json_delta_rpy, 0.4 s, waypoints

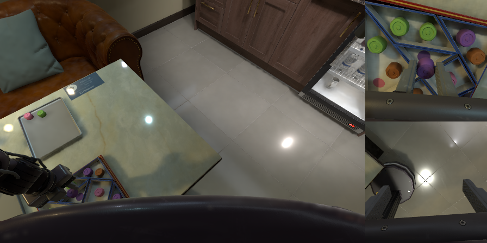R 457 -437 485, 1 0 -100, 0 -100 0, 110. L 233 369 81, 1 0 -100, 73 -68 0, 28. Base. Camera 122 -1 695, 52 -1 -86, -2 -100 0

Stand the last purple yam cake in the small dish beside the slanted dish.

{"right": {"position": {"x": 0.5, "y": 0.1, "z": -0.2}, "rotation": {"roll": 0.0, "pitch": 0.1, "yaw": 0.0}}, "left": {"position": {"x": -3.9, "y": -0.3, "z": -36.3}, "rotation": {"roll": 0.0, "pitch": 0.7, "yaw": 0.5}}, "base": {"forward": -0.2, "left": -0.2, "turn_left": 0.0}}
